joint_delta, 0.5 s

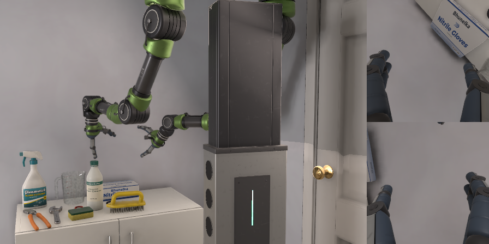R joints -38 22 66 1 -47 8, 661 220 288, 82 54 -17, 20 1 98, 126, tips 0 -75 146, 12 74 147, -12 74 147. L joints 27 26 75 0 -93 -75, 653 416 278, 52 -43 -74, -44 61 -66, 126, tips 0 75 145, 12 -74 147, -12 -74 147. Torso joints 839. Camera -1190 502 524, 96 -26 -7, -26 -96 0

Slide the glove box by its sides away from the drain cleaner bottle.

R500502484500514500500t500500500i500500500m500500500 L500499489500512500500 T450
